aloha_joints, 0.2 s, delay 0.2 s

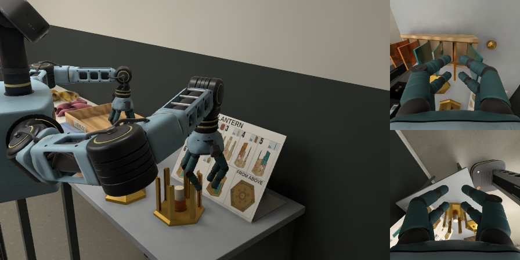R joints 125 67 -111 112 -74 95 54, 427 -291 271, 0 0 -100, -98 18 0, 22, tips 18 -19 131, 19 20 131, -19 19 131, -19 -19 131. L joints 99 83 -101 100 -86 93 32, 412 438 163, -10 -3 -99, 96 26 -11, 13, tips 19 15 131, 19 -15 131, -19 -15 131, -19 15 131. Torso joints 699. Base. Camera 61 -1004 704, 40 84 -35, 90 -43 1
[1.732, 1.443, -1.759, 1.737, -1.499, 1.628, 0.553, 0.12, 0.019, 0.015, 0.131, 0.019, -0.015, 0.131, -0.019, -0.015, 0.131, -0.019, 0.015, 0.131, 2.174, 1.165, -1.935, 1.947, -1.291, 1.666, 0.937, 0.20, 0.018, -0.019, 0.131, 0.019, 0.020, 0.131, -0.019, 0.019, 0.131, -0.019, -0.019, 0.131, 0.699, 0.000, 0.000, 0.000]

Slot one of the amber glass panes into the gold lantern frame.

[1.732, 1.444, -1.759, 1.739, -1.499, 1.627, 0.554, 0.02, 0.019, 0.009, 0.131, 0.019, -0.009, 0.131, -0.019, -0.011, 0.131, -0.019, 0.009, 0.131, 2.174, 1.166, -1.935, 1.947, -1.291, 1.666, 0.937, 0.20, 0.018, -0.020, 0.131, 0.019, 0.020, 0.131, -0.019, 0.019, 0.131, -0.019, -0.020, 0.131, 0.700, 0.000, 0.000, 0.000]
